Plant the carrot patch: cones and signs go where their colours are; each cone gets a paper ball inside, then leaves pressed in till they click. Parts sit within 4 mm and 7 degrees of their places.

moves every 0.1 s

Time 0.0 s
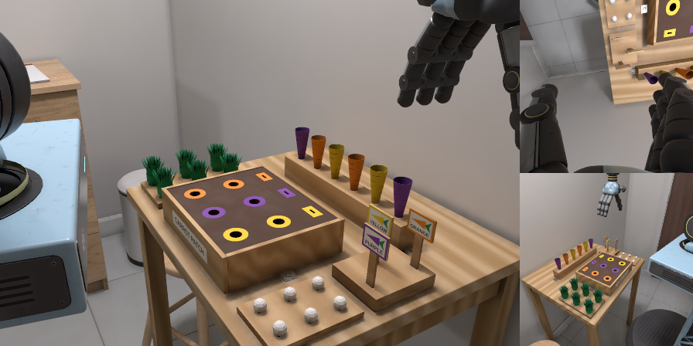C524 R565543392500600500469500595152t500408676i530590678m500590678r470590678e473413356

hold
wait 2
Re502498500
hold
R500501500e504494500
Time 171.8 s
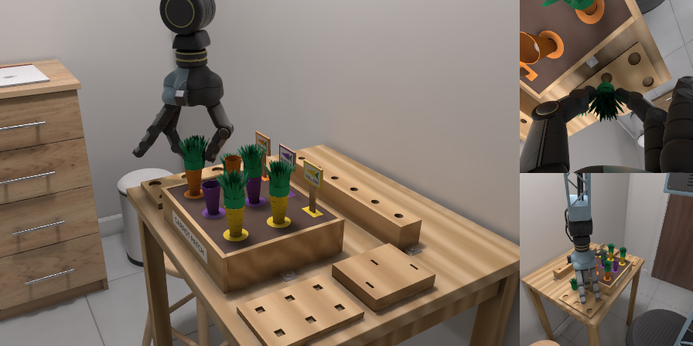C524 R469589480500600501402500517028t500472676i530614666m500523678r470619662e431411477

R504443484e492449480
R505445480e494450478
R506448474e496452477
R507451468e501455475
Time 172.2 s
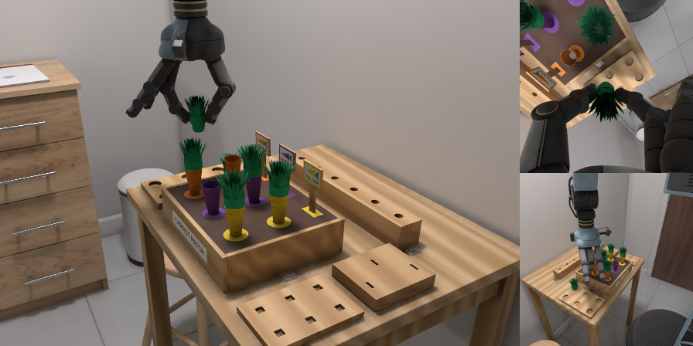C524 R471566473500600501401500517027t500473675i530617664m500523678r470613666e429390468

R510457461e506459475
R511465455e512465476
R513477449e519476481
R513492445e522491491
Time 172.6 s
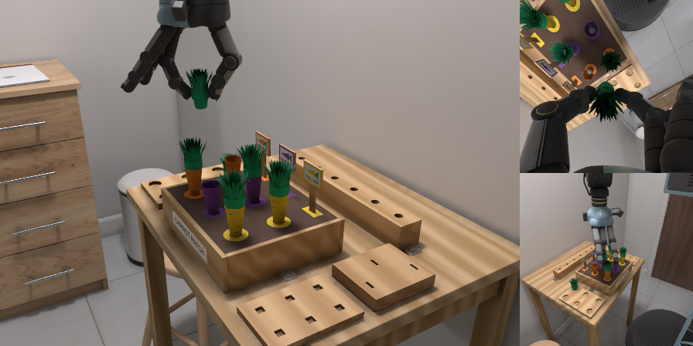C524 R475552456500600501402500517027t500473675i530617664m500523678r470613666e434375458

R512510447e519514507
R511527453e520534521
R509540463e528546525
R507547474e535550522
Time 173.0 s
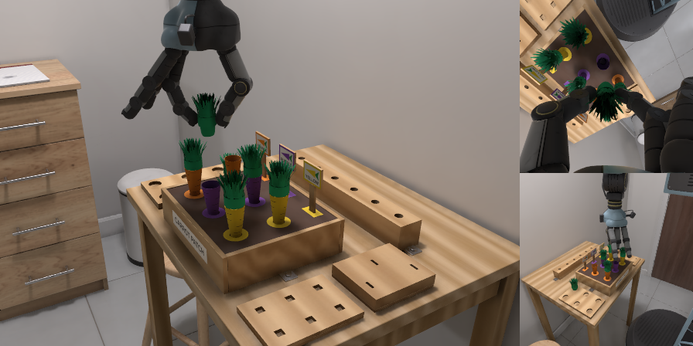C524 R480560437500600500402500517027t500473675i530617663m500523678r470613666e443385464

R504543483e530546517
R502533491
R501519497
R499508499
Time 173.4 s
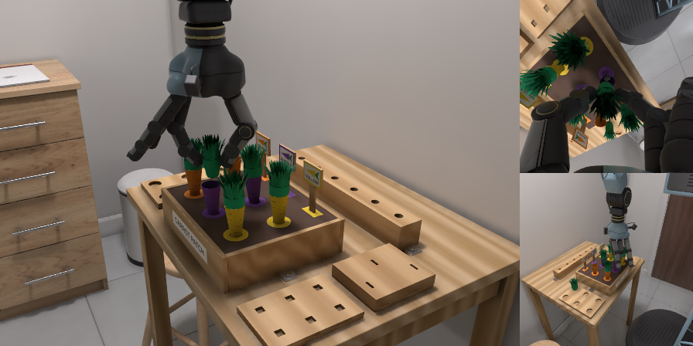C524 R481575432500600500402500517027t500473675i530617663m500523678r470613666e451401470

hold
hold
R500500500
hold
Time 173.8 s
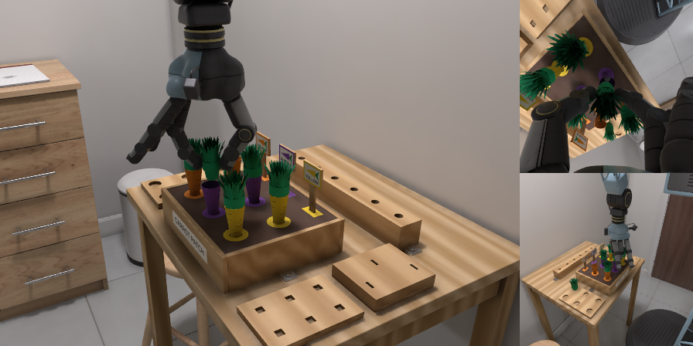C524 R481575432500600500402500517026t500473675i530617663m500522678r470613666e451401471

hold
R499508500
R498517501
R499519501
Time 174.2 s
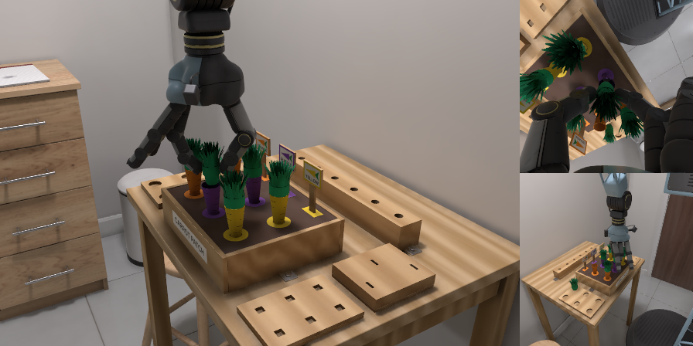C524 R480578432500600500402500517026t500473675i530617663m500522678r470613666e450405472

R501514501t500501500i500501499
R501507499i500501500m500499500
R501503499t500499500m500501500
R500501500i500501499
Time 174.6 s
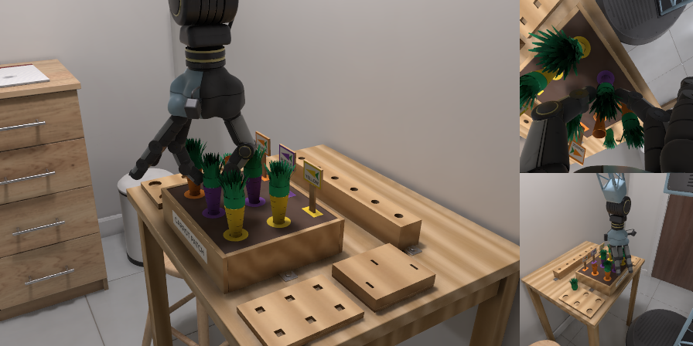C524 R481582432500600500402500517027t500473675i530617664m500523678r470613666e450410474

Rt500499500m500502500
Rt500498500i500500501
Rt500496500m500503500
Rt500493500i500502499m500508500r500504497
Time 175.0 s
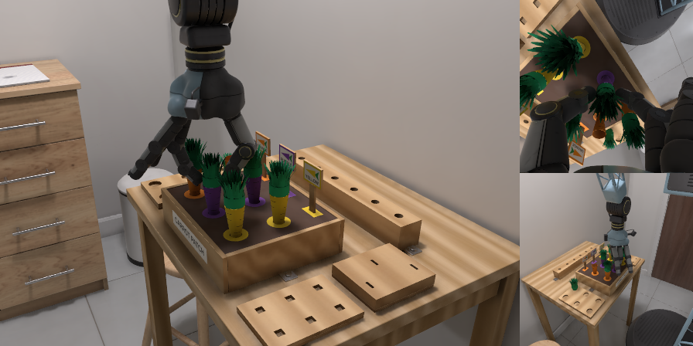C524 R481582432500600500402500517031t500471676i530618663m500525678r470613666e450410474

Ri500505496r500507495
Rt500496500r500509494
Ri500506495r500507494
R500498500t500498500m500503500r500505496
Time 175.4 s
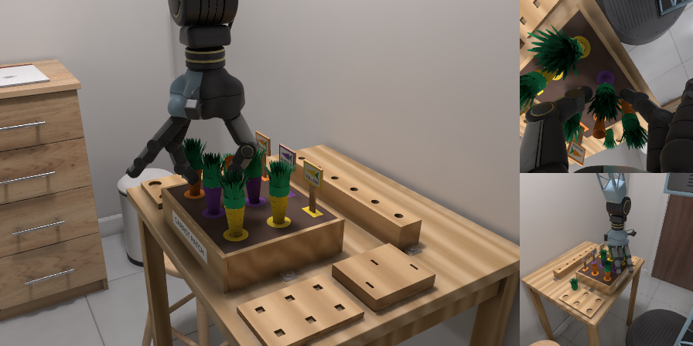C524 R481582432500600500402500517043t500465676i530622660m500532678r470622660e450410474

R500494500t500498500
R500491500t500497500i500501499m500504500
R501491500t500496500i500501499m500504500
R500492499
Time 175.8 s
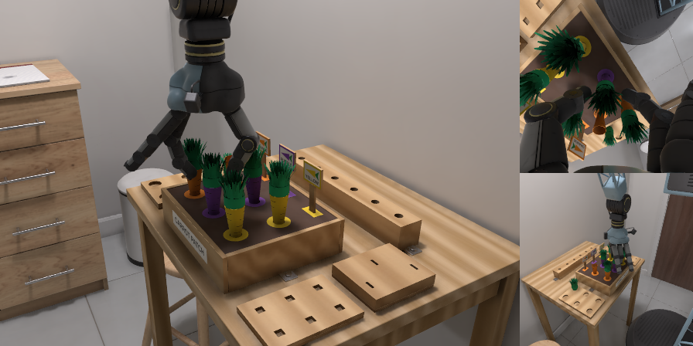C524 R481579433500600500402500517050t500463676i530623658m500536678r470625657e451406473

R500493499t500495500i500502498m500505500
R500492500t500497500m500503500
R500491500t500494500m500505500
R500489500t500497500m500502500
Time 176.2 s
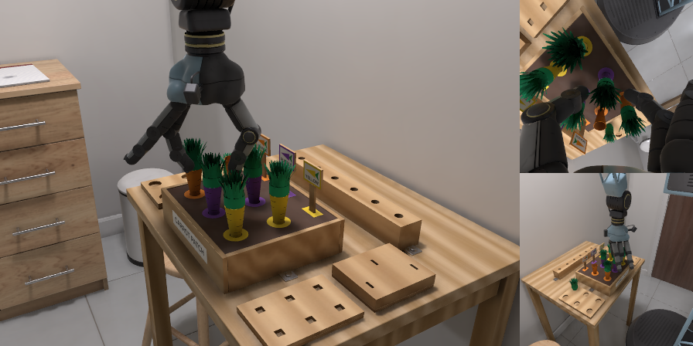C524 R481576433500600500402500517058t500459676i530623659m500540678r470624657e451403471

R500485500t500495500m500505500
R500476504t500499500m500501500
R501466511t500499500e506454475
R501466522e513449468
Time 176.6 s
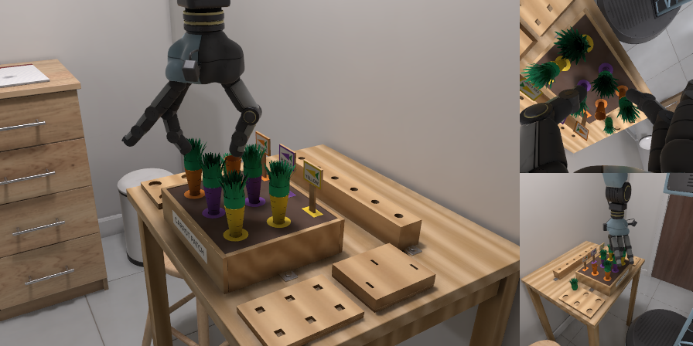C524 R481567434500600500402500517063t500456676i530623659m500542678r470624657e452391465

R503475534500501501500e524456466
R503486540e533469468
R504494535
R502499525e528492484
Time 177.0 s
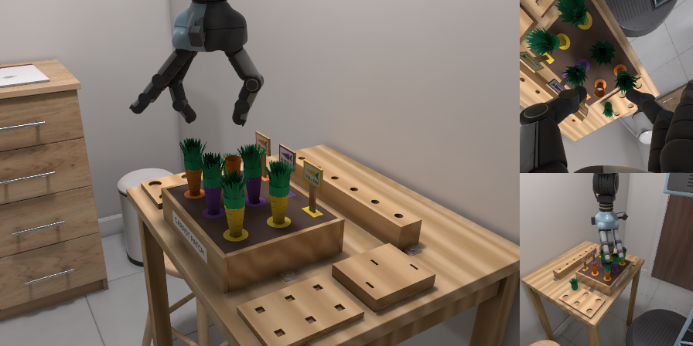C524 R482560448500600500402500518063t500456676i530623659m500542678r470624657e463377453

R501501520e519499491
R501502520e508501498
R502502521e491504507
R503505528e472511519
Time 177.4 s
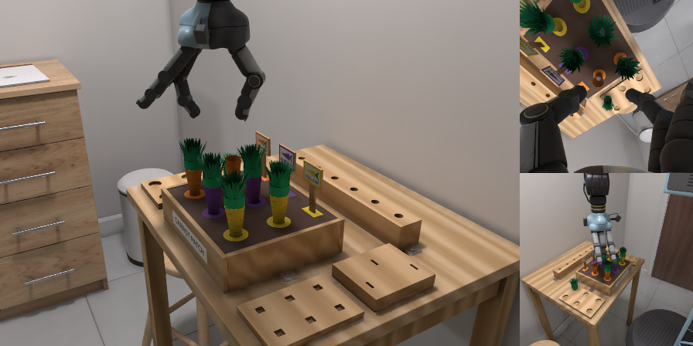C524 R483561456500600500402500518063t500456676i530623659m500542678r470624657e466378452

R502511540e463519527
R503519547e462529532
R504524549e466535532
R504530545500500499500e475540529
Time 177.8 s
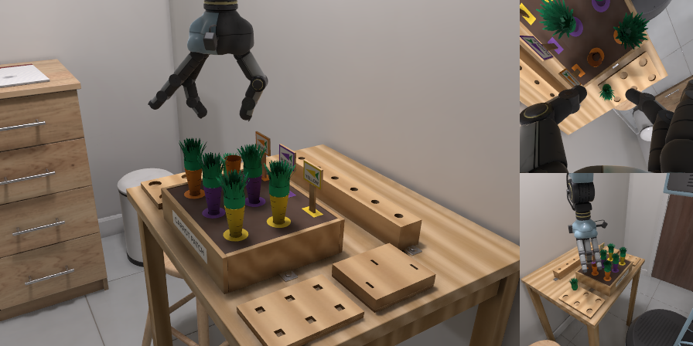C524 R484567474499600500402499518063t500456676i530623659m500542678r470624657e450388464

R503536541
R503541533
R502543526
R502537517
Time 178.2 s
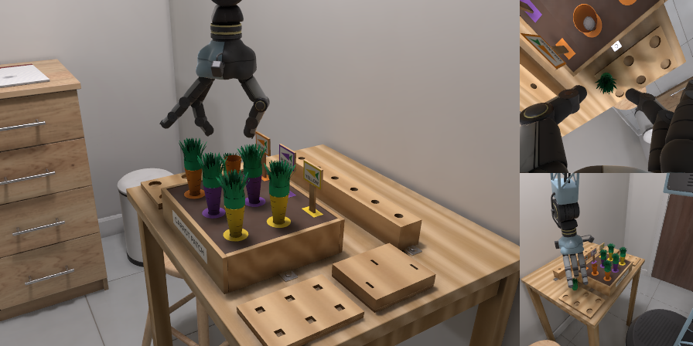C524 R485583488500600499402500518063t500456676i530623659m500542678r470624657e445407474

R501527509
R500515504
R500506501
hold
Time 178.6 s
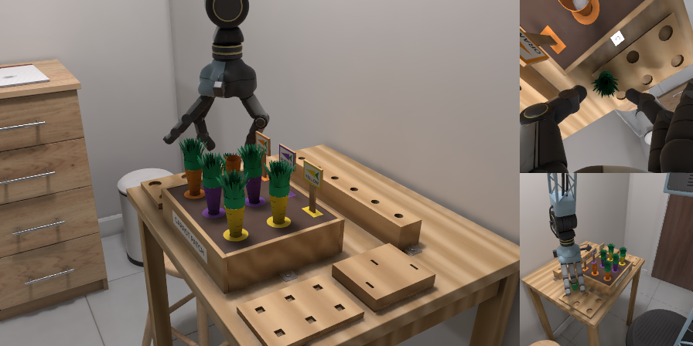C524 R485591491500600500402500518063t500456676i530623659m500542678r470624657e446414476

hold
R500502499
R500511499
R500520499t500501500i500502498m500499500
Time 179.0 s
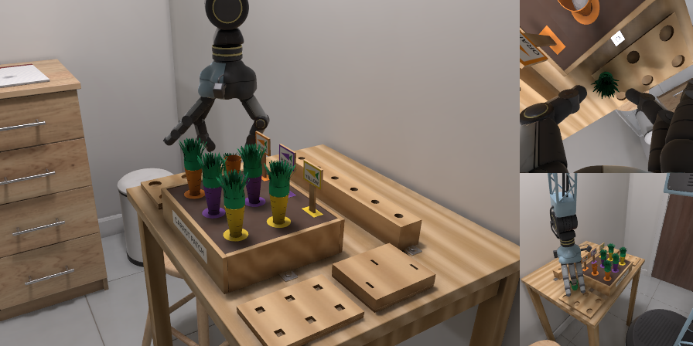C524 R485592491500600500402500518063t500456676i530623659m500542678r470624657e447415476

R501522499t500502500i500501499m500496500r500498501
R500517500t500501500i500502498m500499500r500500499
R500511499m500499500r500501499
R500507500t500503500i500501499m500496500r500499501
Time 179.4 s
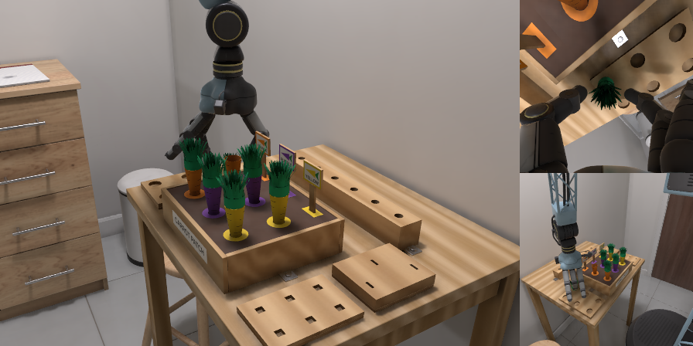C524 R485599491500600500402500518060t500457676i530622660m500540678r470624657e450422477

R501506500t500501500i500503497m500499500r500501500
R500506500t500504500m500496500
R500505500t500505500m500496500r500501499
R500505500m500495500
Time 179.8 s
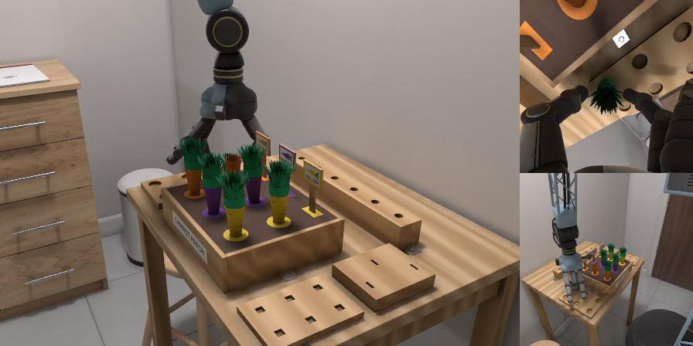C524 R485602491500600500402500518054t500459676i530621660m500537678r470625657e450424478

R500505500t500505500m500495500
R500505499t500505500m500495500
R499505500t500505500
R499506499t500501500i500503497
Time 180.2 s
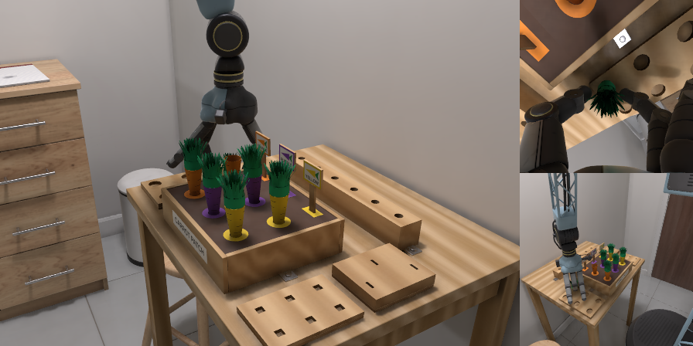C524 R486604491500600500402500518043t500465676i530621660m500531678r470621661e451426478

R500505500t500502499i500501499m500496499r500502499
R500503499t500502500i500504497m500497500r500504496e506502499
R500501500t500505500m500495500
hold
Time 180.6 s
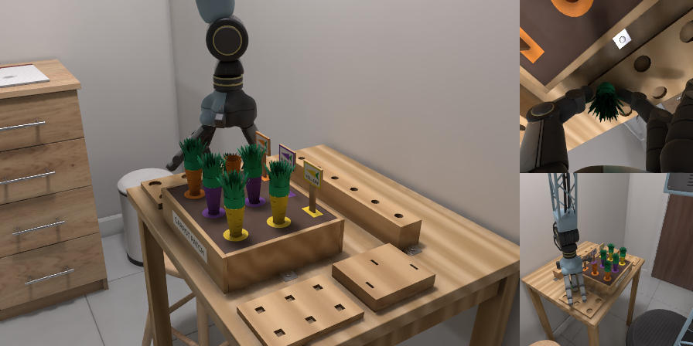C524 R485606491500600500402500518038t500467675i530623659m500528678r470623658e453427478

Rt500504500m500496500
Rt500504500m500495500
Rt500504500
Rt500504500m500495500
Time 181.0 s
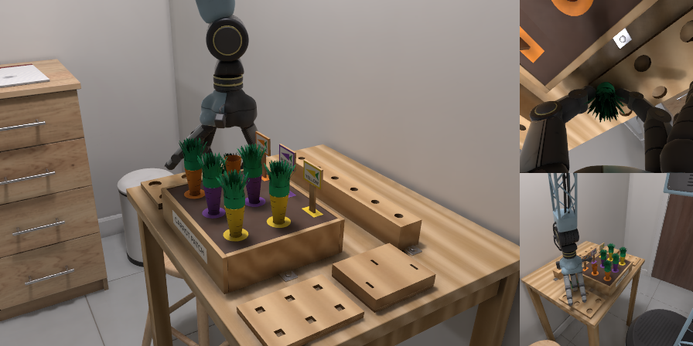C524 R485606491500600500402500518029t500471676i530625657m500524678r470624657e453427478

Rt500501500i500498502m500497499r500498502
R500494500i500494505r500495504
R500483499r500494505
R500468498500501500500t500503500i500495504m500495499r500494505
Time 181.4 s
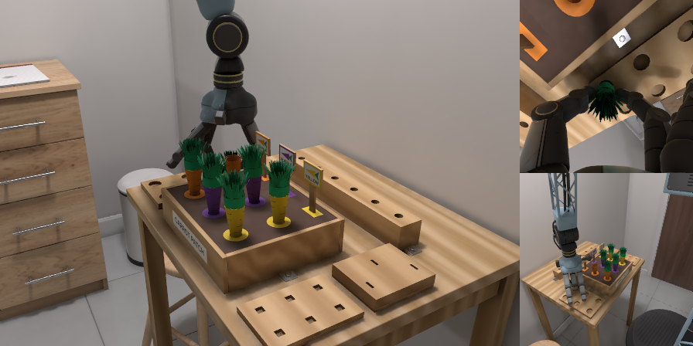C524 R485603491500600500402500518029t500471676i530620661m500523678r470621660e452424478

R500454495500502500500t500503499i500495504r500495504
R501446491500504500500i500495504m500496499r500495504
R502444484500506500500
R503450473499507500500e497452482
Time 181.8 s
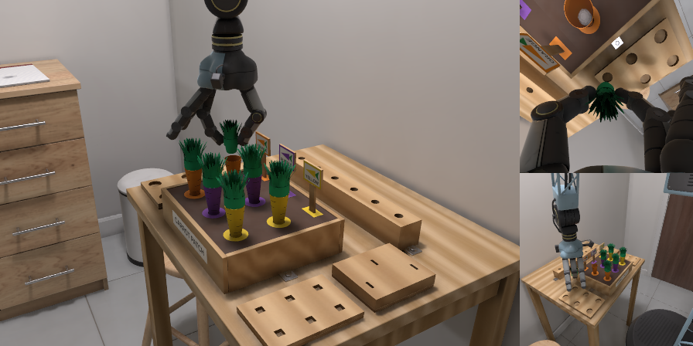C524 R486583487500600501403500523027t500472676i530615665m500523678r470615665e447406473

R504459461499507500500e512455478
R505474452499506500500e522467479
R505491449499505501500i500499501r500499501e524484485
R504504454499504501500e524498491
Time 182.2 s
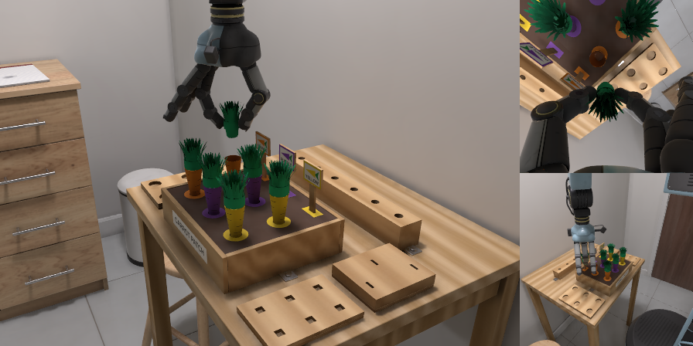C524 R487571470500600500405500531027t500472676i530614666m500523678r470614665e456392465

R503511466500503500500e518507498
R502510479500502500500i500501499e511507501
R500507489
R500502497
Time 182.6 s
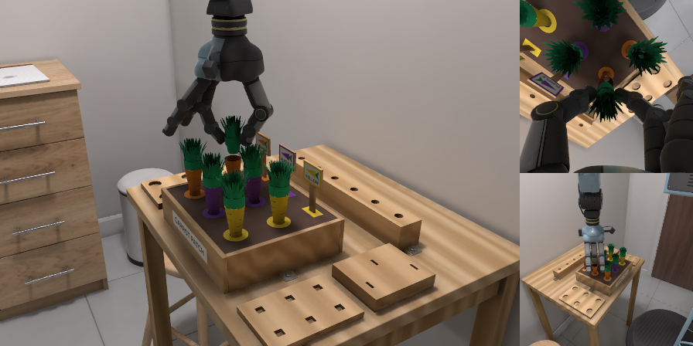C524 R488575460500600500406500534027t500472675i530614666m500522678r470613666e461394464

Ri500499500
hold
R500500500
R500507501
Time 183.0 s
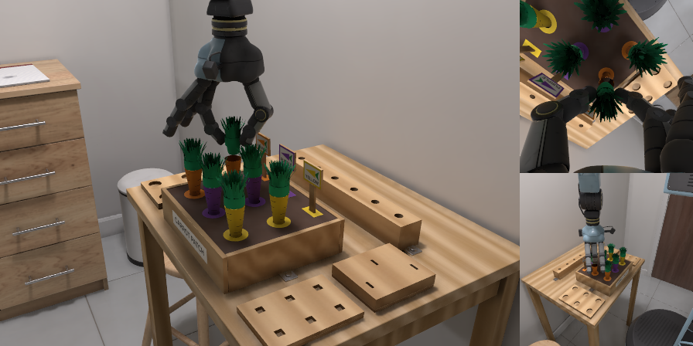C524 R488575460500600500406500534027t500473675i530613666m500522678r470613666e461394464

R499515501
R499518501
R500515500
R501508500t500501500m500499500
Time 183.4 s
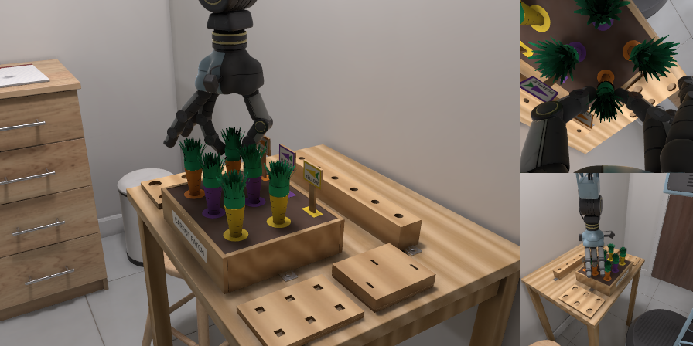C524 R488581460500600500406500534026t500473675i530613666m500522678r470613666e461400467

R500504499t500499500m500501500
hold
Rt500499500m500501500
R500500500t500498500m500501500
